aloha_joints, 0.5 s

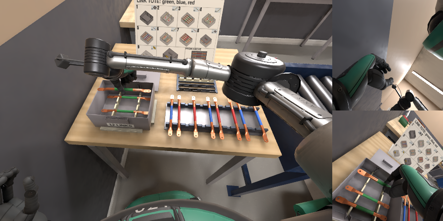R joints 79 8 -82 91 36 -97 90, 508 73 109, 1 0 -100, 97 -23 1, 0, tips 15 36 124, 16 56 125, 6 44 65, -10 40 59, -21 38 54. L joints -56 17 -3 124 24 82 65, 205 245 193, 65 -45 61, -16 -87 -46, 21, tips 15 -29 124, 21 -64 126, 4 -65 125, -12 -65 122, -28 -67 110. Torso joints 280. Base. Head -10 49. Camera 114 -12 482, 58 -11 -81, -17 -99 2
[-0.982, 0.295, -0.052, 2.169, 0.420, 1.438, 1.133, 0.22, 0.015, -0.029, 0.124, 0.021, -0.064, 0.126, 0.004, -0.065, 0.125, -0.012, -0.065, 0.122, -0.028, -0.067, 0.110, 1.372, 0.148, -1.427, 1.587, 0.624, -1.691, 1.566, 0.00, 0.015, 0.036, 0.124, 0.016, 0.056, 0.125, 0.006, 0.044, 0.065, -0.010, 0.040, 0.059, -0.021, 0.038, 0.054, 0.280, 0.000, 0.000, 0.000, -0.168, 0.850]

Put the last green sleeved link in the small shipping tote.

[-0.982, 0.296, -0.051, 2.168, 0.420, 1.438, 1.133, 0.22, 0.015, -0.029, 0.124, 0.021, -0.065, 0.126, 0.004, -0.065, 0.125, -0.012, -0.065, 0.122, -0.028, -0.067, 0.110, 1.362, 0.132, -1.437, 1.564, 0.607, -1.685, 1.582, 0.00, 0.016, 0.045, 0.121, 0.017, 0.048, 0.122, 0.006, 0.044, 0.065, -0.010, 0.040, 0.058, -0.020, 0.038, 0.054, 0.280, 0.000, 0.000, 0.000, -0.168, 0.850]
